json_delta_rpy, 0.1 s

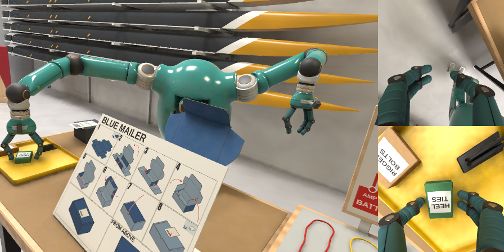R 481 -577 21, 0 0 -100, -51 86 0, 63, tips 0 -41 146, 12 40 146, -12 40 147. L 309 423 209, -1 1 -100, 35 -94 -1, 35, tips 0 27 146, 12 -26 146, -12 -26 147. Base. Camera 1273 106 465, -95 -9 -29, -13 99 10

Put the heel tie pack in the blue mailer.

{"right": {"grip": 0.44, "thumb": {"thumb_x": 0.0, "thumb_y": 2.5, "thumb_z": 0.0}, "index": {"index_x": 0.0, "index_y": -2.7, "index_z": 0.0}, "middle": {"middle_x": 0.0, "middle_y": -2.7, "middle_z": 0.0}}}
